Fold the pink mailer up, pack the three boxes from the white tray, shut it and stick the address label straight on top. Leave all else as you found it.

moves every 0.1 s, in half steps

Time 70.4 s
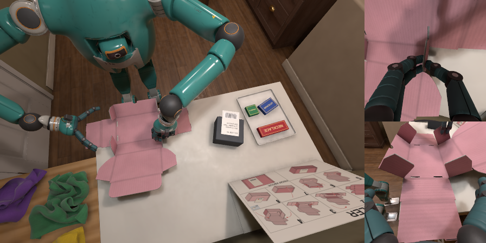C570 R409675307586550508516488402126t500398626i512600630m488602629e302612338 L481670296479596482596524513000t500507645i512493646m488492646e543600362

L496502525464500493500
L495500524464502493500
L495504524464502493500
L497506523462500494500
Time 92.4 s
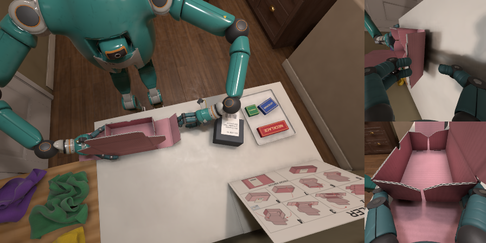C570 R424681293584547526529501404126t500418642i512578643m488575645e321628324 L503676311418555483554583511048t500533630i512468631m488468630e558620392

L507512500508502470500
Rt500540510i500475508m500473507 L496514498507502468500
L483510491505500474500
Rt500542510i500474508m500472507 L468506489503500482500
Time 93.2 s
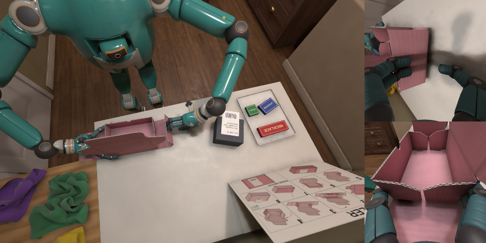C570 R424681293585547526529501404126t500418642i512576643m488574645e321628324 L492678307429569487568572513048t500533630i512468631m488468630e555617384

L452484486492500535500i500501500
L453480488492500535500
L450478490495500531500i500500501
Rt500545510i500474508m500470507 L448474491495500526500
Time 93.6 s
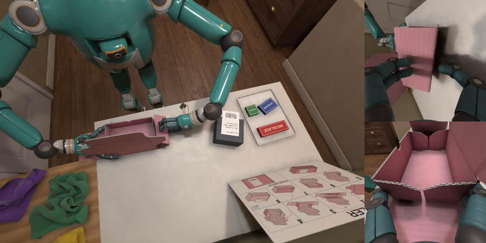C570 R424681293584547526529501404126t500418642i512576643m488574645e321628324 L481673305414548484548588509048t500533630i512469630m488468630e553627383

L450474490496500516500e488512488
Rt500543510i500475508m500471507 L450480490499500503500i500499501
L454486492503500489500
L464496493505500476500t500499500
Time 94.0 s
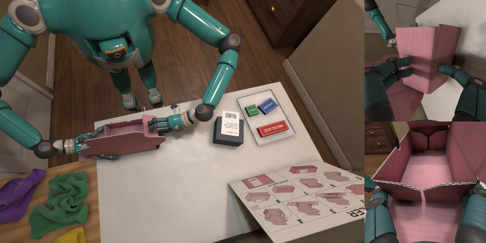C570 R423681293585547526529501404126t500418642i512576643m488574645e321628325 L471668303412545484545589508049t500534629i512468631m488468630e551626379

L475500496506500471500
L485502497504498475500i500500499
L492502498503498482500
L495502499502500492500
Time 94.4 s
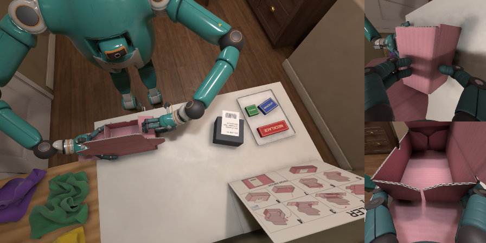C570 R423681293585547526529501404126t500418642i512577643m488574645e321628325 L468669302422561485560579511049t500534629i512468630m488468630e550618375

Lt500498500
hold
L496502500t500497500
L496502500501500497500i500499501
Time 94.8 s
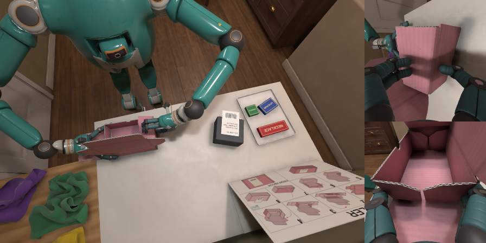C570 R423681293585547526528501404126t500418642i512577643m488574645e321628325 L468669302423562485561579512049t500534629i512468630m488468630e550618374

L493504500502502492500
L489506497503502485500t500497501m500501501
L486508496502502476500t500497501i500500501e486464469
L486510496502502468500t500497501i500500501
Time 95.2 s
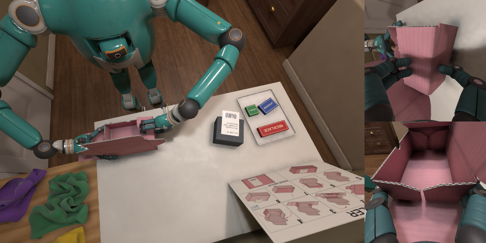C570 R423681293585547526528501404126t500418642i512577643m488574645e321628325 L467670302432572487571569512048t500533629i512468631m488468631e548613370

L486510496500500465500i500500501
L488512495495498464500
Rt500542510i500476508m500472507 L490512494490498464500
L491512496486496464500t500498501
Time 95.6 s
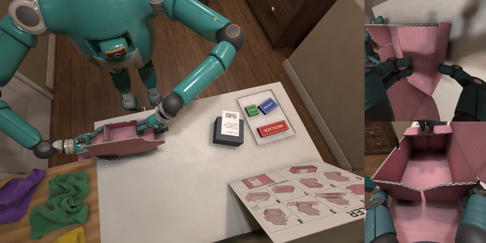C570 R423681293585547525528501404126t500418642i512577643m488574645e321628325 L466672301454587483587548511048t500533630i512468630m488469631e544604364

L493514495484496465500
L494514494484494465500t500498500i500501500
L499514494484494465500i500501501
L500514493482492466500i500502500
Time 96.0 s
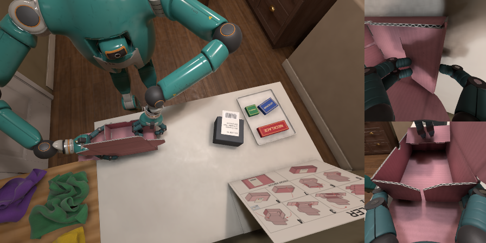C570 R423681293585547525528501404126t500418642i512577643m488574645e321628325 L466674300478593471596526510048t500534630i512468630m488469631e539599358

L502516492478490467500t500496499i500503500m500502499
R504500502 L504514491477490469500e466494469
L504514491478490471500
L506512490478490474500
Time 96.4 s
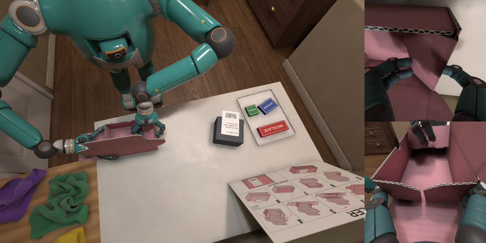C570 R423681293585547525528501404126t500418642i512578643m488574645e321628325 L467676298500590456599507514046t500532629i512469629m488470630e532598352

L507510491479492480500
L508508490479494484500
Rt500543510i500474508m500470507 L509508492480494486500
L509508492480494489500
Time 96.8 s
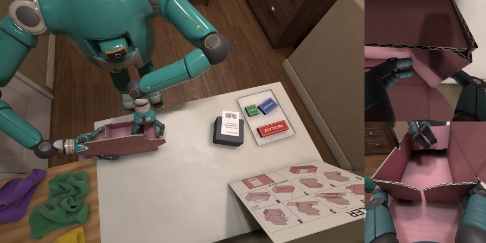C570 R424681293585547525527501404126t500418642i512578643m488575645e321628324 L468677297511581443598499518045t500531629i512469629m488470630e528601349

L511508491481496491500
L512508493482498492500
L511506496481500495500
L511506496482500497500
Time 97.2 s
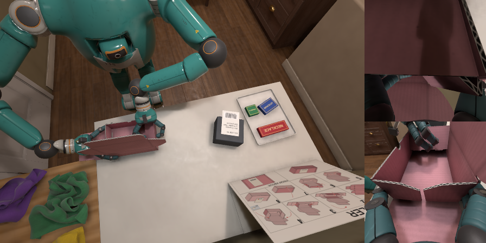C570 R424681293585547525528501404126t500418642i512577643m488574645e321628324 L469678295514572433598498518044t500530629i512469630m488470630e527604348

L511504496483500498500
Rt500542510m500471507 L512504497483502498500
L512504497485502497500
L511504496487500498500
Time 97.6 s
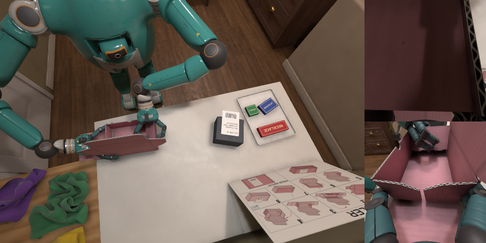C570 R424681293585547525528501404126t500418642i512577643m488575645e321628324 L470678295513565425599500517044t500530629i512468630m488470630e529608349

L511504496490500499500
L510504497490498499500
L510504497491498496500
L510504497493498495500t500497499i500506500m500503500
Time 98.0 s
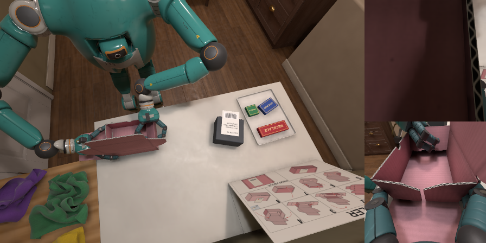C570 R424681293585547525528501404126t500418642i512577643m488575645e321628324 L470678294513560421599500516044t500530629i512468630m488470630e529610350

L511504498494498497500m500504500
Lt500496499i500507499m500504499
L508504498t500497499i500507499m500503499
Lt500497499i500508498m500503499e500494500
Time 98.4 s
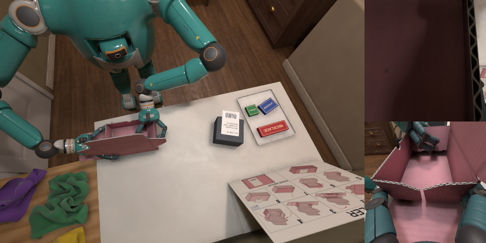C570 R424681293585547525528501404126t500418642i512577643m488575645e321628324 L471679294513558420599500517036t500526628i512470630m488475629e529611350

L508502498t500497499i500508498m500503499
Rt500541510i500475508 Lt500497499i500508498m500503499
Lt500496499i500508498m500503499
Li500509498m500503500
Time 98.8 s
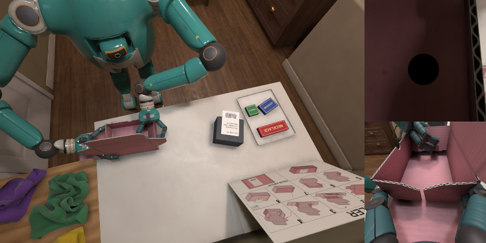C570 R424681293585547525528501404126t500418642i512577643m488574645e321628324 L471679294514558420599500517030t500523627i512473630m488478628e529610350

Lt500496499i500509498m500503500
Lt500495499i500510498m500504500
Lt500494498i500510497m500504499
Lt500493498i500510497m500504499
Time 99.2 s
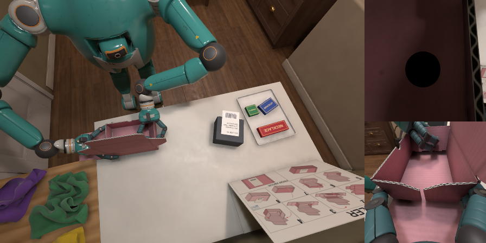C570 R424681293585547525528501404126t500418642i512577643m488574645e321628324 L471679294514558420598500518024t500521627i512477630m488482628e529610350

Lt500492498i500510497m500504499
Lt500492497m500504499
Lt500491496i500510496m500504499
Lt500491496i500510496m500504499
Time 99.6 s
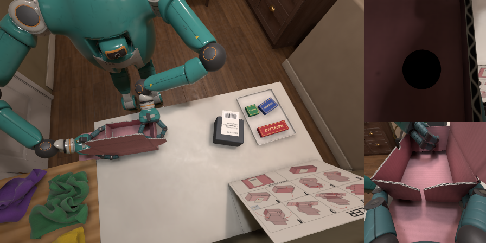C570 R424681293585547525528501404126t500418642i512577643m488574645e321628325 L472679294515558420598499519018t500518627i512480630m488487627e528610350

L502500499498504501500t500490496i500511496m500504499
Lt500489496i500512496m500504499
Lt500488495m500505499
Lt500488494i500513495m500506498
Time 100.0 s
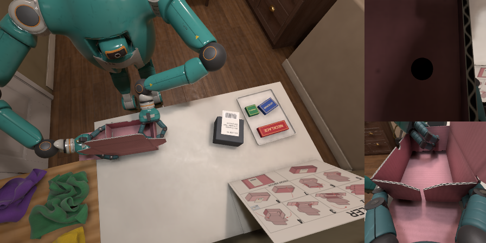C570 R424681293585547525527501404126t500418642i512577643m488574645e321628325 L472679294515558420598500518016t500517628i512481631m488487628e529610350

Lt500487493i500513494
Li500513494m500507497
Rt500538510i500476508m500472507 Lt500486493
Rt500518507i500489505m500487505
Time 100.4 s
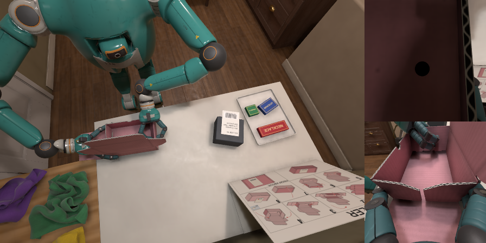C570 R424681293585547525527501404126t500418642i512578643m488574645e321628325 L472679294515558420598500518015t500517628i512482631m488488628e529610350

Rt500499500i500500501m500500501 Lt500486492i500514493m500508496
Rt500499499i500501500m500501500
Rt500499499i500502500m500502500 Lt500485491m500509495
Rt500498498i500503500m500503499 Lt500483490i500515492m500510494
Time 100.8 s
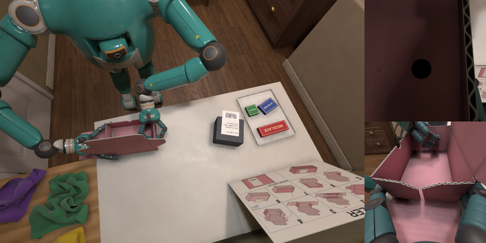C570 R424681293585547525528501404126t500414639i512581642m488578645e321628325 L472679294515558420598500518014t500516628i512483631m488488628e529610350

Rt500496497i500507496m500507496 L500502500
Rt500499499i500504498m500505497 Li500516492m500511494
Rt500501500i500500499m500502498
Rt500503502i500497502 Lt500482489i500516491m500512493
